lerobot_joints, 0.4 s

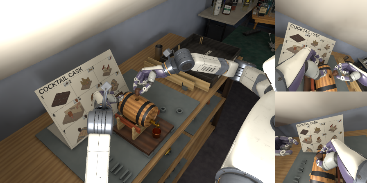R joints 53 51 -47 119 60 -56 85, 551 -91 1058, 4 78 -63, 99 -11 -8, 11, tips 15 29 124, 15 66 125, 7 45 63, -10 43 56, -22 42 51. L joints 44 32 -32 116 54 -61 84, 566 28 1101, 4 -90 -43, -99 -9 9, 19, tips 15 -24 125, 15 -71 125, 6 -44 74, -10 -41 66, -21 -39 60. Torso joints 693. Camera 118 442 1653, 48 -58 -66, -77 -63 0
{"right_j1.pos": 52.9, "right_j2.pos": 51.2, "right_j3.pos": -47.3, "right_j4.pos": 119.2, "right_j5.pos": 60.2, "right_j6.pos": -55.9, "right_j7.pos": 85.1, "right_grip.pos": 12, "right_thumb_x.pos": 14.9, "right_thumb_y.pos": 29.1, "right_thumb_z.pos": 123.8, "right_index_x.pos": 14.9, "right_index_y.pos": 66.2, "right_index_z.pos": 124.8, "right_middle_x.pos": 6.6, "right_middle_y.pos": 44.9, "right_middle_z.pos": 62.7, "right_ring_x.pos": -10.1, "right_ring_y.pos": 43.2, "right_ring_z.pos": 55.8, "right_little_x.pos": -22.0, "right_little_y.pos": 42.0, "right_little_z.pos": 50.9, "left_j1.pos": 43.5, "left_j2.pos": 32.3, "left_j3.pos": -31.7, "left_j4.pos": 116.0, "left_j5.pos": 54.3, "left_j6.pos": -61.4, "left_j7.pos": 84.3, "left_grip.pos": 19, "left_thumb_x.pos": 15.1, "left_thumb_y.pos": -23.6, "left_thumb_z.pos": 124.6, "left_index_x.pos": 15.4, "left_index_y.pos": -70.7, "left_index_z.pos": 125.2, "left_middle_x.pos": 6.5, "left_middle_y.pos": -43.8, "left_middle_z.pos": 73.8, "left_ring_x.pos": -9.9, "left_ring_y.pos": -40.5, "left_ring_z.pos": 65.9, "left_little_x.pos": -21.1, "left_little_y.pos": -38.7, "left_little_z.pos": 59.8, "t1.pos": 692.7}

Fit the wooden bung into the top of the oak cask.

{"right_j1.pos": 58.6, "right_j2.pos": 47.4, "right_j3.pos": -51.8, "right_j4.pos": 121.0, "right_j5.pos": 52.5, "right_j6.pos": -67.4, "right_j7.pos": 85.0, "right_grip.pos": 0, "right_thumb_x.pos": 16.2, "right_thumb_y.pos": 44.4, "right_thumb_z.pos": 118.9, "right_index_x.pos": 17.5, "right_index_y.pos": 50.0, "right_index_z.pos": 119.7, "right_middle_x.pos": 6.6, "right_middle_y.pos": 44.9, "right_middle_z.pos": 62.6, "right_ring_x.pos": -10.2, "right_ring_y.pos": 43.4, "right_ring_z.pos": 55.5, "right_little_x.pos": -21.3, "right_little_y.pos": 41.2, "right_little_z.pos": 50.8, "left_j1.pos": 43.5, "left_j2.pos": 32.3, "left_j3.pos": -31.7, "left_j4.pos": 116.0, "left_j5.pos": 54.2, "left_j6.pos": -61.4, "left_j7.pos": 84.4, "left_grip.pos": 20, "left_thumb_x.pos": 15.0, "left_thumb_y.pos": -23.8, "left_thumb_z.pos": 124.6, "left_index_x.pos": 15.4, "left_index_y.pos": -70.5, "left_index_z.pos": 125.1, "left_middle_x.pos": 6.5, "left_middle_y.pos": -43.9, "left_middle_z.pos": 74.0, "left_ring_x.pos": -9.9, "left_ring_y.pos": -40.6, "left_ring_z.pos": 65.7, "left_little_x.pos": -20.8, "left_little_y.pos": -38.6, "left_little_z.pos": 59.8, "t1.pos": 692.6}
